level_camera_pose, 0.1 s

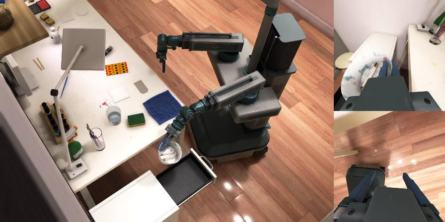R -7 1754 1542, 0 100 0, -22 0 97, 80. L -13 1636 851, -60 50 -63, -77 -15 62, 10. Camera 2432, 1 83 56, 100 -1 0
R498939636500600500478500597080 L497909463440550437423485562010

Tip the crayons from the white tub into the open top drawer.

L504915455445559441419477554006
